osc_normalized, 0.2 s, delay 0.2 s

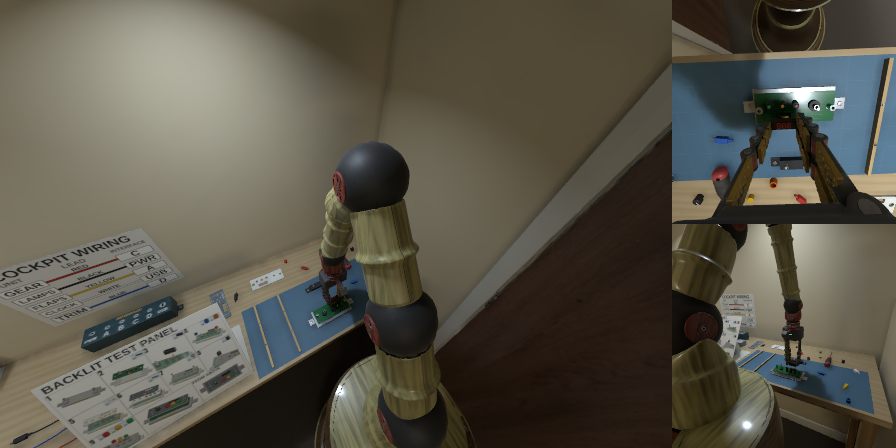R 449 -21 923, -1 0 -100, -7 100 0, 39. Base. Camera 51 157 1772, 64 -30 -71, -43 -90 0

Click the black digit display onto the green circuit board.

[0.002, 0.000, -0.035, -0.002, -0.003, 0.000, 0.54, 0.000, 0.000, 0.000]
